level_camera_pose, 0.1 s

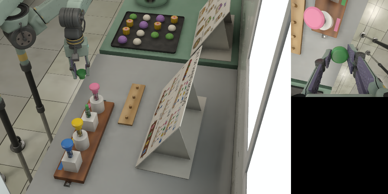R -277 919 1112, 0 100 1, -100 0 -9, 37. Base. Camera 1081, -2 69 72, 100 2 0
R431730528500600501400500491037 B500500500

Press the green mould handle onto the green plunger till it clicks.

R433725515500600500400500491028
